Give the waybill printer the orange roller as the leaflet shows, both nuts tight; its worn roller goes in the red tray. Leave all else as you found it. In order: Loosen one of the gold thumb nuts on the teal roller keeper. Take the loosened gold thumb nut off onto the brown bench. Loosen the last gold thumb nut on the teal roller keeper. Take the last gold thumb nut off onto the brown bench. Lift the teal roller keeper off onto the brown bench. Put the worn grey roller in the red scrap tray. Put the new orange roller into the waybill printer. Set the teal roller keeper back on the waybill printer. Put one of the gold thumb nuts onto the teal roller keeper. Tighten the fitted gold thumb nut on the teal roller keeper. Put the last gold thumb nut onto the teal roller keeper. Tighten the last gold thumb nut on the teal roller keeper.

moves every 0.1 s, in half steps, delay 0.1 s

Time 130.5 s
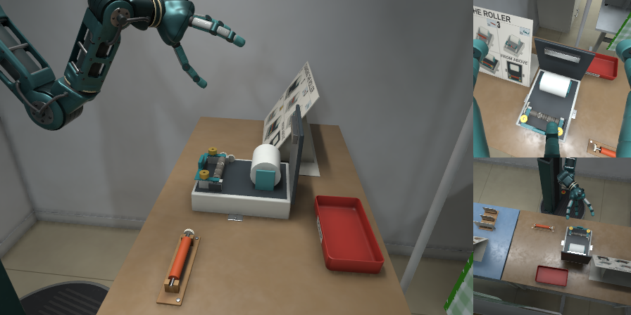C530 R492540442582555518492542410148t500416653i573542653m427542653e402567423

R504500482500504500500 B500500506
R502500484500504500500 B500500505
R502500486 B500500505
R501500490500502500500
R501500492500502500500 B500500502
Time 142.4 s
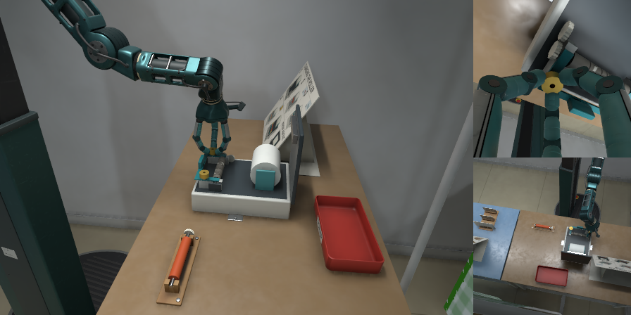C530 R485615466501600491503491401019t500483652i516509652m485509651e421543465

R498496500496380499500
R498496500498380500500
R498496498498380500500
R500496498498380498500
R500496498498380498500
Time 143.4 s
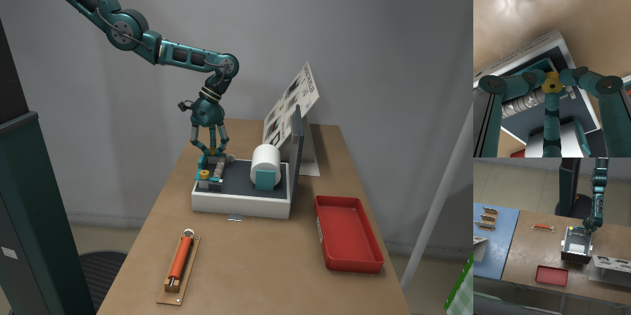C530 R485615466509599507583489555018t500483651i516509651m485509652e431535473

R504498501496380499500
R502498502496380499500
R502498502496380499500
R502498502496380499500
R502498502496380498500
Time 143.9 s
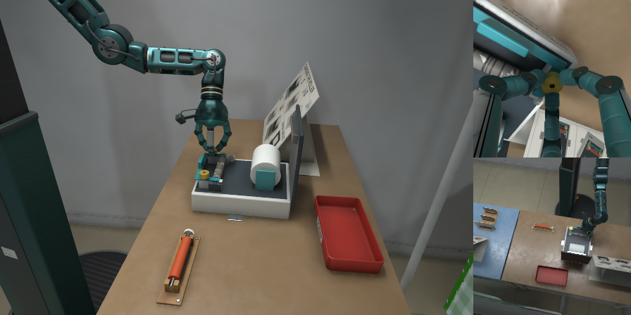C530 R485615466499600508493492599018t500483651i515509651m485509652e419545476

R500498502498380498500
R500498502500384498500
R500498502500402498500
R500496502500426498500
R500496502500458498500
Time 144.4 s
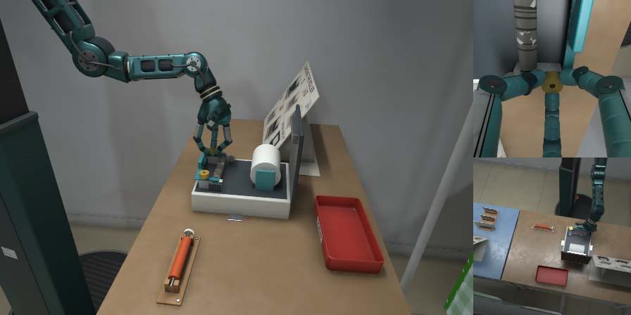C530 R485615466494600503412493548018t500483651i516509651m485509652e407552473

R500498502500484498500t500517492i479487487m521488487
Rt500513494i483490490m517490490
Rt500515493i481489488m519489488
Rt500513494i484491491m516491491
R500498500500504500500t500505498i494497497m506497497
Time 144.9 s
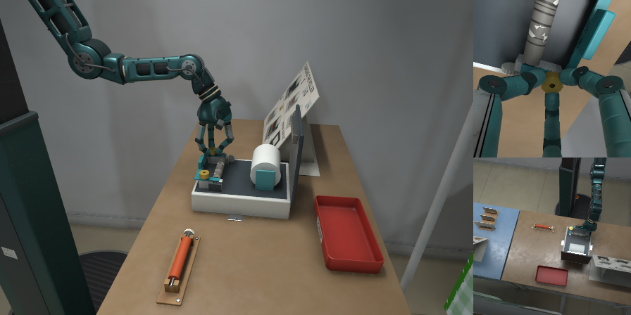C530 R485615466495600501405495530019t500482652i516509652m485509652e405553473

R500498502500512500500t500499500i501500500m499500500
R500498502500534502500
R500496500502562502500t500498500i501501500m499501500
R498498500502590502500i501501500m498501500
R498500500500608502500t500496499i503502499m497502499
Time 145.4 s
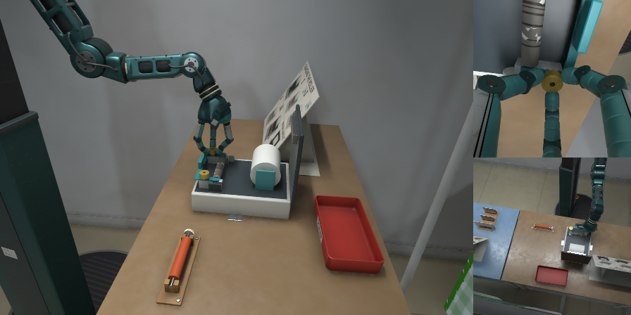C530 R485614466495600503414494551023t500480652i518510652m483510652e407552474

R498500500500616502500i502501499
R500500500502618500500i501501500m498501500
R500500498504618501500i501501501m498501501
R498500498504618501500t500499501
R498498498504618501500i501501501
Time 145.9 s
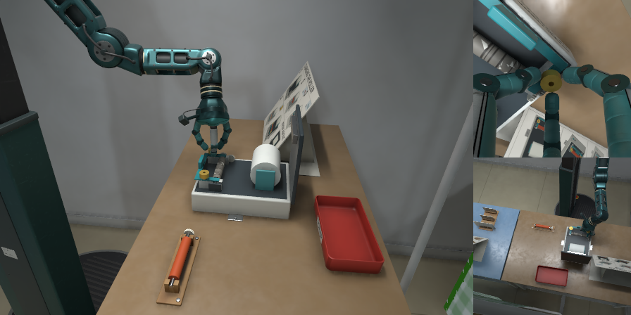C530 R485615467501600509496491600030t500476651i520512652m480512652e419545476

R498498500504620501500t500499501
R500498500504618499500
R500500500502618498500m499501500
R498500500502618498500
R498500502502618500500
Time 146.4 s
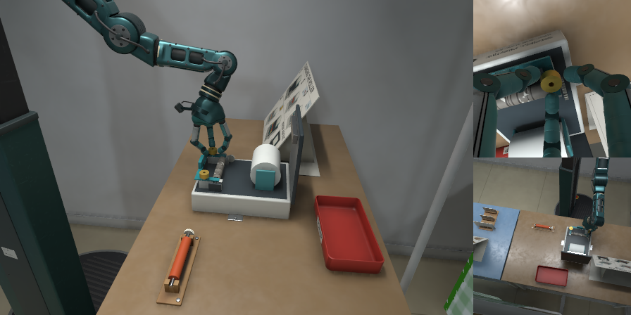C530 R485615466511599506584488553032t500475652i521512653m479512652e430536473

R500500502502618500500
R502498500500620500500
R500500500500618500500
R500500500502618500500
R500500500504618501500
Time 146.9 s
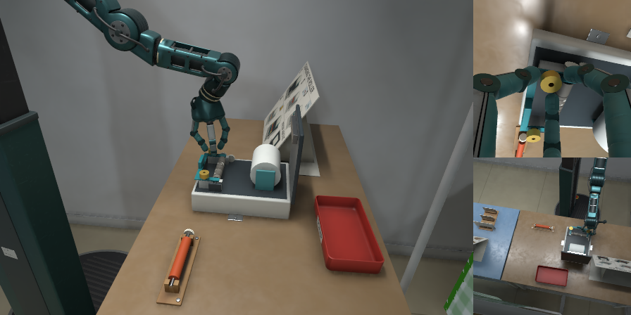C530 R485615467510599493582487445033t500475653i521512653m478513652e430536467

R500500500504618501500
R500500498506620501500
R500500498506620501500
R500500498504618499500
R500500500504618499500
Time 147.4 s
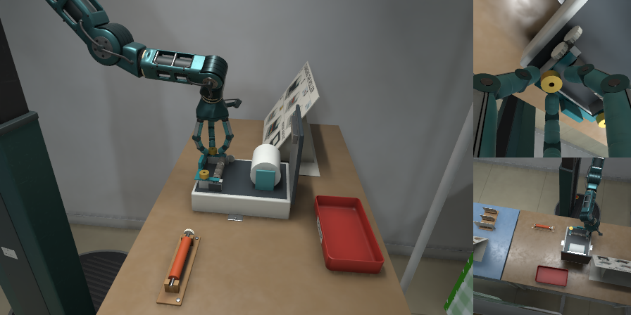C530 R485614466499600491493491401033t500475653i521512653m478513652e419545465

R498502500502618498500
R498502500502614498500
R500502502501598496500
R500502502501574496500
R500502500500542498500
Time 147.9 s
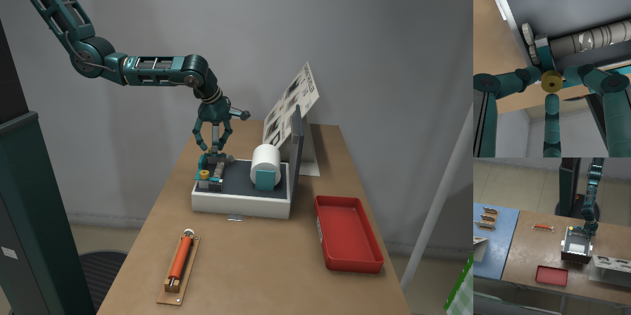C530 R485615466495600496418493443033t500475653i521512653m478513652e409551468

hold
hold
hold
Rt500505500i495497500m504498500
hold
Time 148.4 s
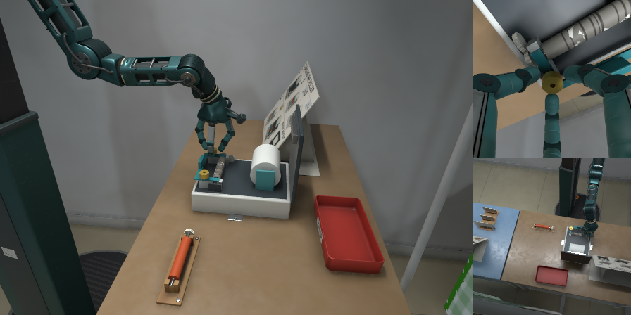C530 R485615466495600498409494459033t500475653i521512653m478513652e407552469

Rt500505500i495497500
Rt500504500i496498500m504498500
Rt500503500i499500499m504498500
Rt500502499i496498498m502499499
Rt500505497i492495496m505497497
Rt500507497i489494495m507496496
R500500500500486500500
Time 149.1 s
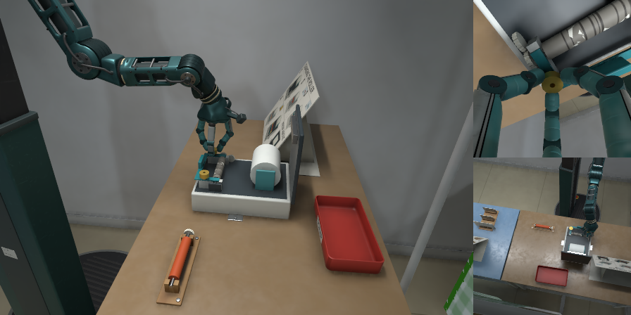C530 R485615466495600497409494458022t500481652i517510653m483510652e407552469

R500500502500462500500
R498500502498430502500
R498500502498404504500
R498500502498388504500t500506497m507496497
R498500502498380502500t500507496i489494494m508495496
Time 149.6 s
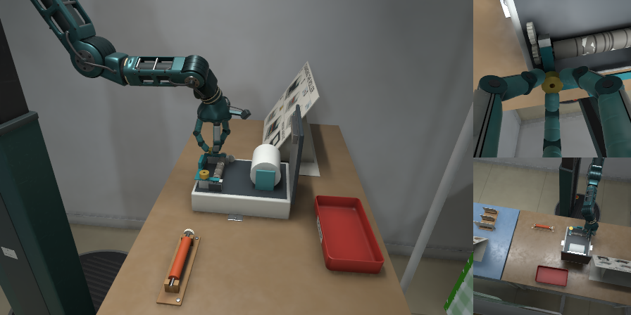C530 R485615466496600493444492418020t500482652i516509653m484509652e414548466

R498500500498380502500t500508496i488493494m510495495
R498500500498380502500i487492493m510494495
R498498500496380501500
R498498500496380499500
R498500500496380499500
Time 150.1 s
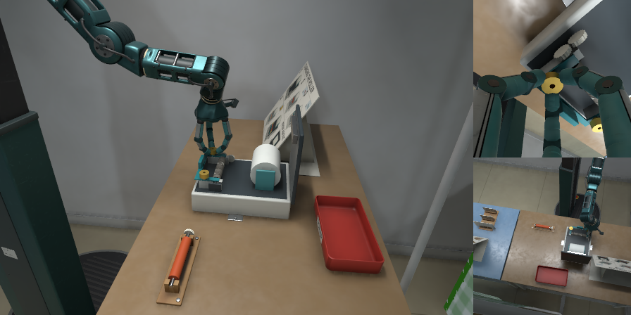C530 R485615467505599490544489411020t500482652i516509652m484509651e427538466

R498500498498380500500
R498498498498380500500
R500498498500380500500
R500500498498380500500
R502500498498380500500
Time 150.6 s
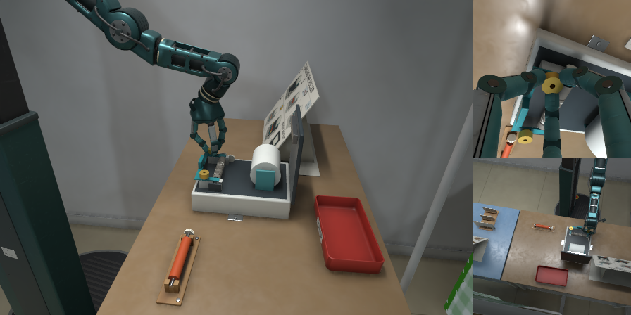C530 R485615467512599498598488485020t500482652i516509652m484509651e433533469

R502500498498380502500
R502500498498382502500
R504500499498380502500
R504500501496380501500
R502500500496380501500
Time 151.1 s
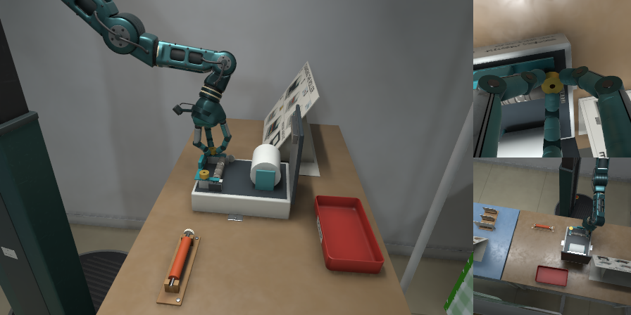C530 R485615466505599509553489584020t500482652i516509652m484509651e426540475

R502500502496380499500
R502500502496380499500
R502500502496380498500
R502500502496380498500
R500500502498380498500
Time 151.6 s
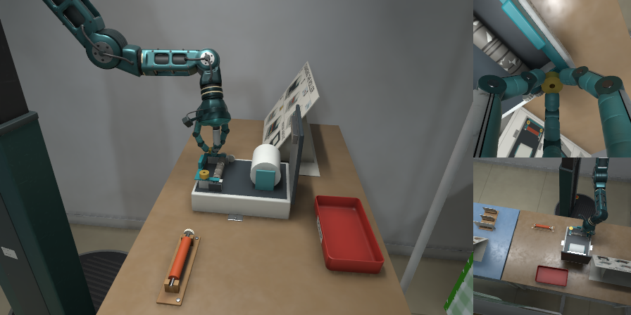C530 R485615466497600507462492592020t500482652i516509652m484509651e415548476

R500500502498392498500
R500500502500412498500
R500500502500442498500
R500500502500472500500
Ri489493495m509495496
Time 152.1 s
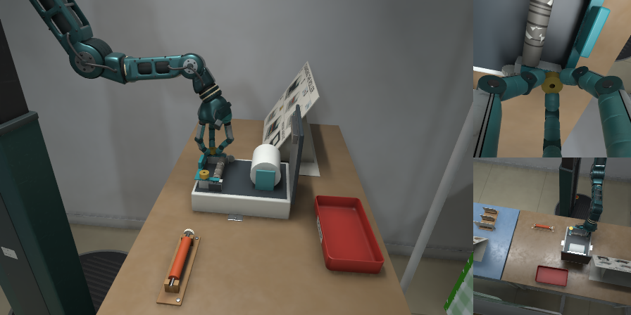C530 R485615466494600501405494531020t500482652i516509652m484509651e405553473

Ri488492494m510494495
Ri488492494
R500500500502504500500t500504498i494496497m505497498
R500500500502506500500t500500499i499500500m500500501
R500500502500522500500t500499500i501500500m499500500
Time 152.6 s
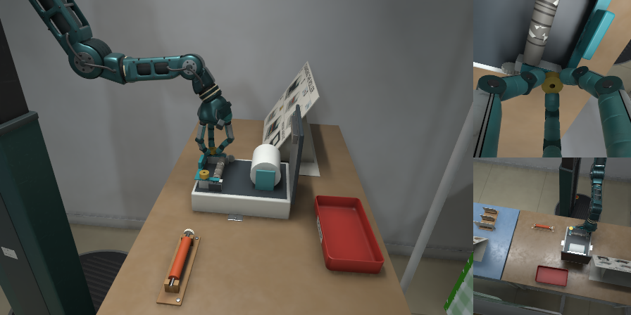C530 R485615466494600502405494531020t500482652i516509652m484509652e406553473

R500500502500548500500t500498500i501501500m499501500
R498498500500578500500t500498500i502501499m498501499
R498498500500600502500t500497500m497502500
R498500500500614502500t500497500i503502500m497502500
R500500498502618502500t500498500m499501500
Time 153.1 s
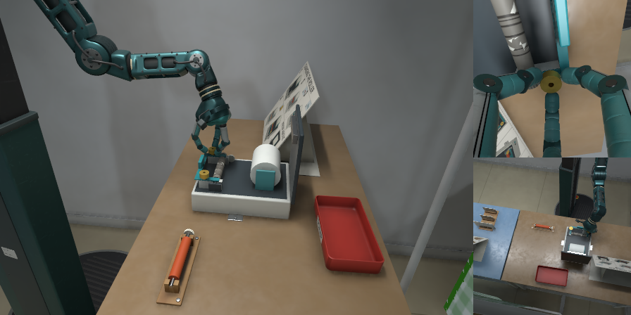C530 R485615467496600505438493578027t500478652i519511652m481511652e409551475

R500500498502618500500
R500498498504618501500t500499500i502501500m499500500
R500498500504618501500
R500498500504620501500m498501501
R500500500502618498500t500499500
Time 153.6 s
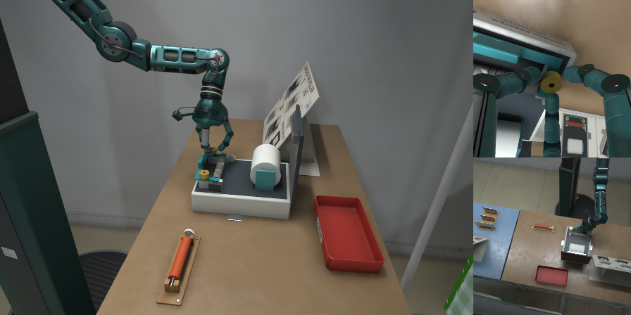C530 R485615466505599509547490588032t500476652i522512652m479512652e426540475

R498500500502618498500
R498500500502618498500
R500498500502618498500
R500498500500618500500
R500500502500620500500
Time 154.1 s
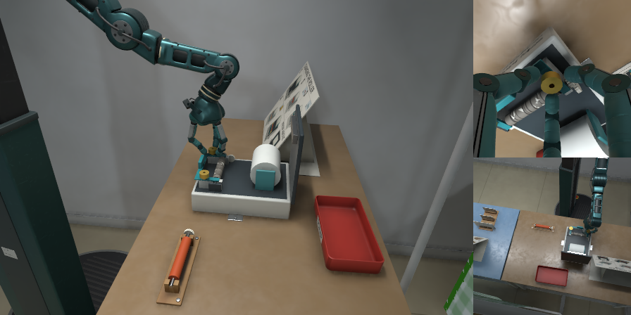C530 R485615466512599501598488515033t500475652i522513652m478512653e432534471

R500500502502620500500
R500500500502618500500
R500500498502618500500
R500500500504618501500
R500500500504618501500
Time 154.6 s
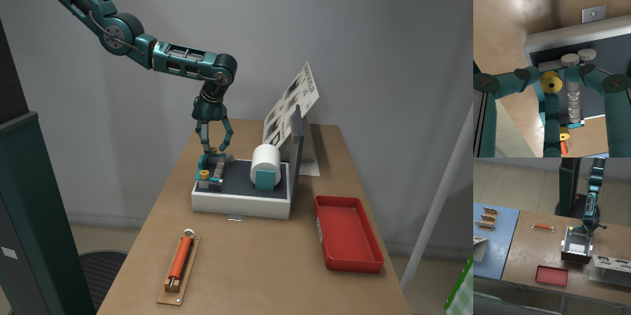C530 R485615467507599490561488422033t500475652i522513652m478512653e430536467

R500500500504618501500
R500502498504618501500
R500502500504618499500
R500500500504618497500
R498500500502618496500
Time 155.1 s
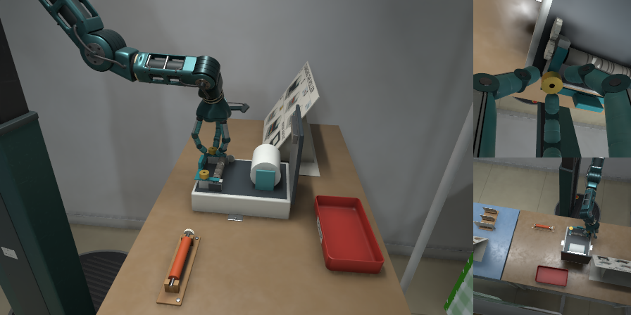C530 R485615466496600493453492412033t500475652i522513652m478512653e414548466

R498502500502606496500
R500502500500586498500
R500502500500558498500
hold
R500502500498506500500
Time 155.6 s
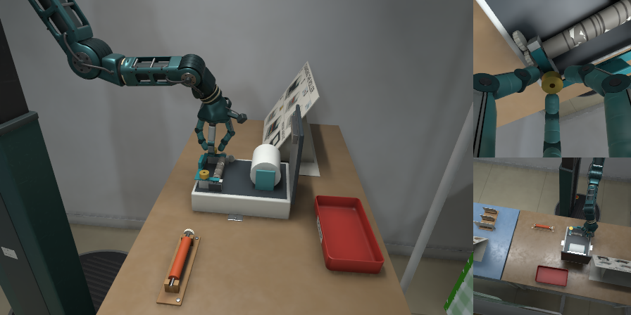C530 R485615466495600498410494458033t500475652i522513652m478512653e407552469

hold
R500500500500500500500
Rt500504501i496498500m505497500
hold
Rt500504500i496498500
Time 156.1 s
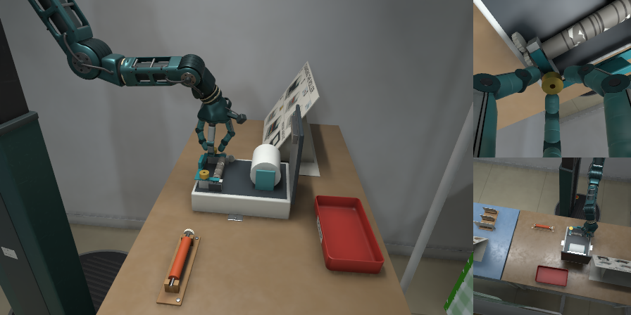C530 R485615466495600497409494458028t500478653i520511652m481511653e407552469

Rt500505500i496498500m504498500
Rt500502499i499499499m502499499
Rt500504498i495497498m506497497
Rt500506497i491495496m510494495
Rt500508496i490494495m511494494
R500500500500486500500t500507497m510494495
R500498502500462500500
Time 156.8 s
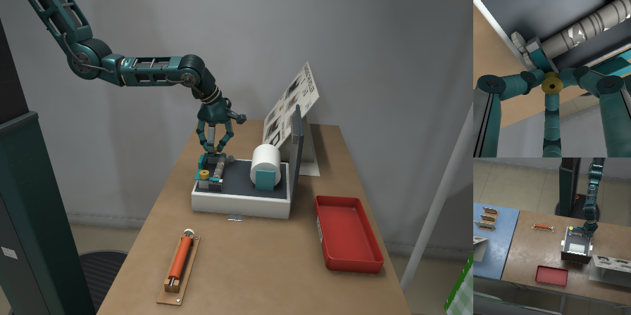C530 R485615466495600497410494458020t500482652i516509652m484509652e407552469

R500498502498430502500
R500500502498404502500t500507497
R498498500498388502500i490494495m510494495
R498498500498380502500t500508497m511494495
R498500500498380504500
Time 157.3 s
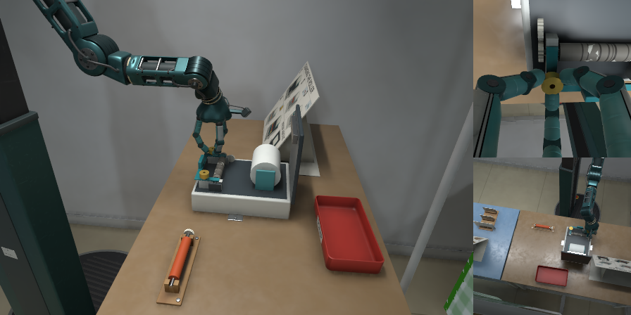C530 R485615466497600492453492412020t500482652i516509652m484509652e413548466

R498498500498380502500
R498498500496380501500
R498498500496380499500
R498498500496380499500
R498500500498382500500
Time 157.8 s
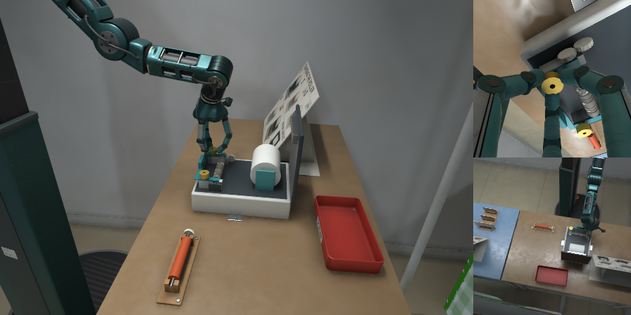C530 R485615466506599490554489416020t500482652i516509652m484509652e428538466

R498500500498380500500
R500498498500380500500
R500498498500380500500
R500500498500380502500
R502500500498380502500
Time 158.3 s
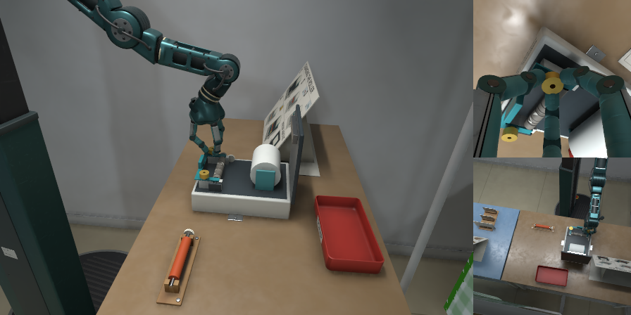C530 R485615466512599501599488506020t500482652i517510652m484509652e433533470

R502498500498382502500
R502500500498380502500
R502500500496380501500
R502500502496380501500
R502500502496382499500
